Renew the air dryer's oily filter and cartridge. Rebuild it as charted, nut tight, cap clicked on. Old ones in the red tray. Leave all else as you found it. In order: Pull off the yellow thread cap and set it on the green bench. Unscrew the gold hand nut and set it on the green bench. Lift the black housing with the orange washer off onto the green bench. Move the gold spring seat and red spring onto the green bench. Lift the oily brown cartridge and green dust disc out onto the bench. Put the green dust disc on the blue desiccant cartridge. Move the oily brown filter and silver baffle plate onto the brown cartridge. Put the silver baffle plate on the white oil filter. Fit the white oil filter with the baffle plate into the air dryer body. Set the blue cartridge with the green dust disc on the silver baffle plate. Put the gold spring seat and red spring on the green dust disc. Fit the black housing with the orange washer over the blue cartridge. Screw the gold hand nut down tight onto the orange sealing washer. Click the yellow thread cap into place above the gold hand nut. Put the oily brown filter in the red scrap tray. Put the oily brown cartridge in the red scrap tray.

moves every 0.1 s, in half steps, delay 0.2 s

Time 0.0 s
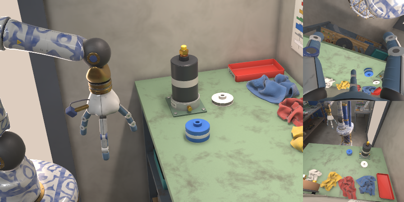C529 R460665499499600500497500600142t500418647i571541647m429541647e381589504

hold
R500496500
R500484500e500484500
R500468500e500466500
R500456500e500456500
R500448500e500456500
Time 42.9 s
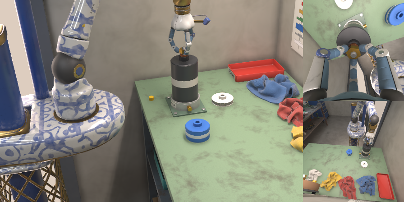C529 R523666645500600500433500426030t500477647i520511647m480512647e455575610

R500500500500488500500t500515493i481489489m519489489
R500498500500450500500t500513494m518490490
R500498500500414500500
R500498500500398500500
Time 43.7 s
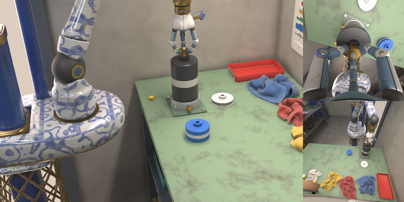C529 R523666645500600500510500401027t500478645i519511646m481511645e456575607

R500498500500394500500
R500498500500394500500
R500498500500394500500
R500498500500394500500
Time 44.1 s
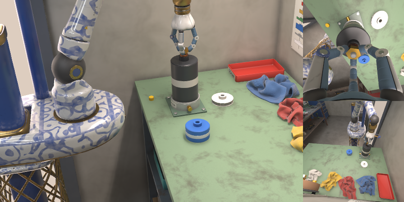C529 R523666645500600500578500438027t500478645i519511646m481511645e458574604

R500498500500394500500
R500498500498392499500
R500498500498394499500
R500498500500394500500
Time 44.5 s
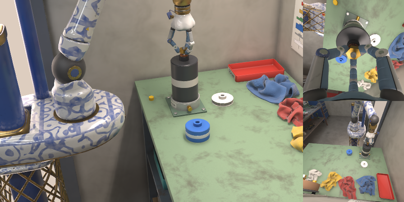C529 R523666645500600500600500503027t500478645i519511646m481510645e460574601

R500498500500394500500
R500498500500394500500
R500498500500394500500
R500498500500394500500
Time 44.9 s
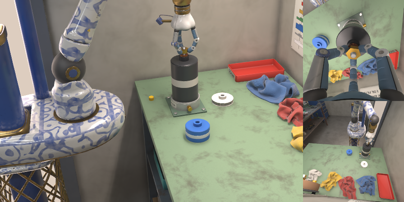C529 R523666645500600500560500580027t500478645i519511646m481511645e462575599

R500498500500394500500
R500498500501394498500
R500500500501394498500
R500500500498394499500
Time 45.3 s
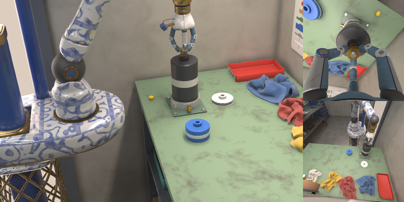C529 R523666645500600500485500599027t500478645i519510646m482511645e465575595

R500498500498404499500
R500494500500442500500
R498492499
R500494500500498500500
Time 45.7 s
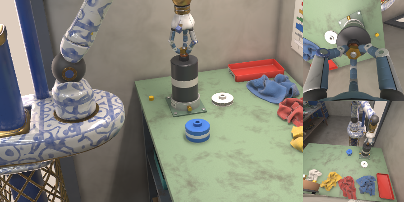C529 R523666645500600500423500564027t500478645i519510646m482511645e467576592

hold
hold
R498496499
R498478499
R500458500
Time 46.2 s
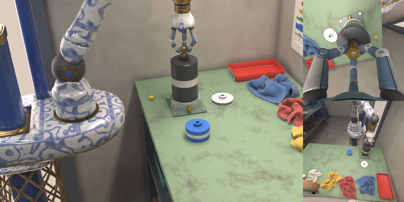C529 R523665645500600500421500561027t500478645i519510646m482511645e467576592

R500450500
R503456495500502500500
R515474476500508500500
R527494455500514500500t500513494i482491490m516490491
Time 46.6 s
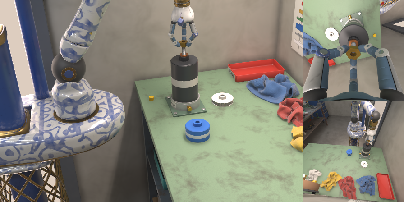C529 R522658645500600500421500561027t500478645i519510646m482511645e465574591

R540520440500516500500
R547544435500514500500
R542568442500512500500
R534582453500510500500
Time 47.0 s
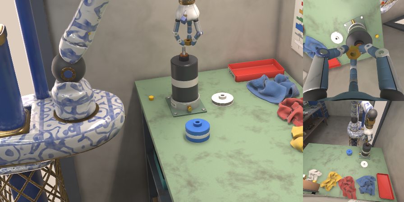C529 R528656637500600500427500568027t500478645i519510645m482511645e465574588

R524590460498508499500e538524485
R517594466498506499500
R512596467500506500500
R509598470501506498500
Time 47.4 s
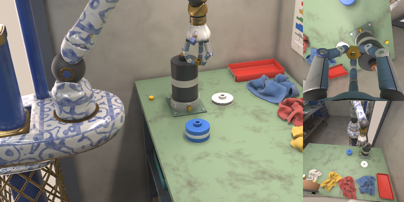C529 R536674626500600500432500573027t500478645i519510645m482511645e473579585

R508598471501506498500
R507598470498506499500
R507598470498506499500
R505594472
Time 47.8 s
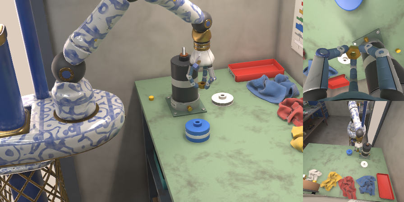C529 R538695619500600500435500576027t500478645i519510645m482511645e481586584

R504584478501506498500
R502570484501506498500
R500556490500504500500
R501542496t500510496i486493494m513492494
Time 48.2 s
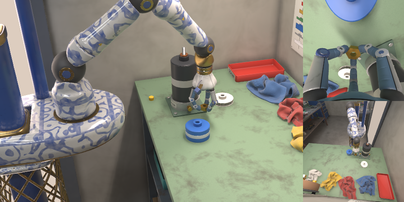C529 R539714614500600500438500578027t500478645i519510645m482511645e490595584

R501524498t500503498i495498498m504497498
R500508500t500499500i501500500m499500500
R499502502t500499500i501501500m499501500
Rt500499500i501501500m499501500
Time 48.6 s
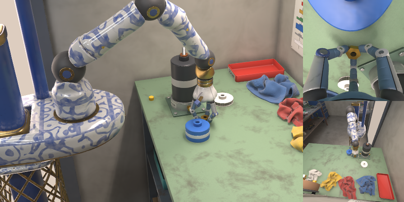C529 R539726612500600500440500580028t500478645i519511646m481511646e494601584

Rt500498500i502501500m499501500
Rt500495500i505503500m495503500
Rt500494501i505503500m495503500
hold
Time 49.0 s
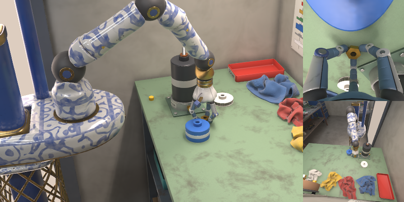C529 R539726612500600500440500580033t500475645i521512646m479512646e494601585

R500494500m497502501
R500462500i502501500
R499428504500498500500t500497500i503502500m497502500
R496406509t500494500i505503500m495503500
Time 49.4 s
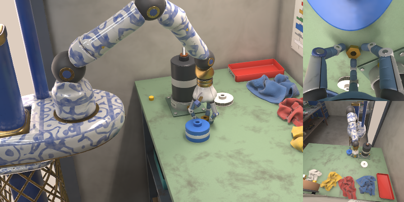C529 R539726612500600500440500580043t500470646i526515646m475515646e494601585

R495396514500498500500
R495392521500496500500
R494392525
R491394530499496502500
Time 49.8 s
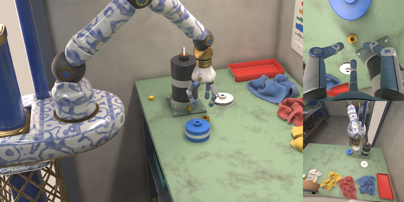C529 R539707614501600500439500579053t500465646i530517646m470517646e486590583

R488396533
R485398538500496503500
R482402542502496501500
R478406548500496500500
